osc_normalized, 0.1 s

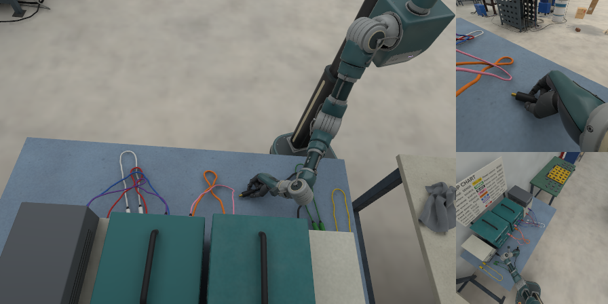R 332 -613 16, 2 -55 -84, -100 -3 -1, 5, tips 15 32 124, 15 62 126, 7 44 66, -9 40 58, -21 40 53. Base. Camera 689 -917 1108, -44 22 -87, 31 95 8

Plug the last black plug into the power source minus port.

[0.002, 0.001, 0.006, 0.000, 0.000, 0.000, 1.00, 0.000, 0.000, 0.000, 0.000, 0.000, 0.000, 0.000, 0.000, -0.009, 0.000, 0.000, 0.000, -0.001, 0.002, -0.007, 0.000, 0.000, 0.000]
